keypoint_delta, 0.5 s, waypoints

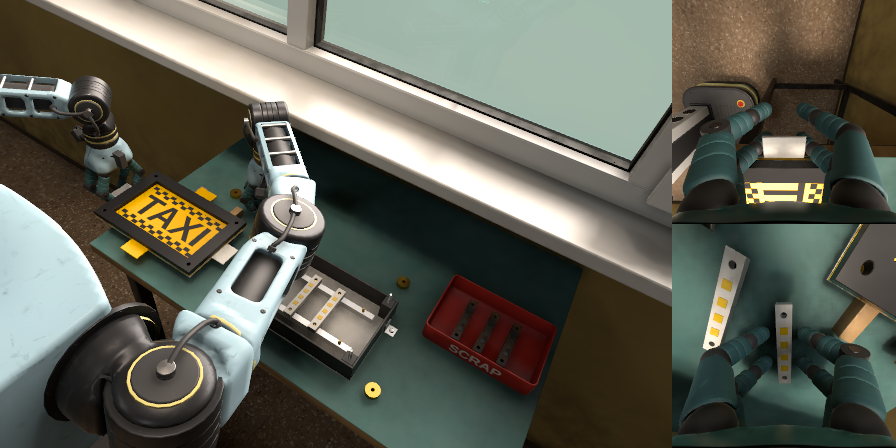R -73 716 728, 0 100 0, -100 0 9, 28, tips 19 -22 131, 19 22 131, -19 22 131, -19 -22 131. L -392 717 746, 0 100 0, 54 0 84, 25, tips 19 20 131, 19 -20 131, -19 -20 131, -19 21 130. Base. Camera 731, 7 72 69, 100 -10 0

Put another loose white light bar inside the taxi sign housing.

R500500500486500501515499499t500509500i500494500m500493500r500507500 L500500500502499504496500497t500500500i500500500m500505500r500496500 B500500500
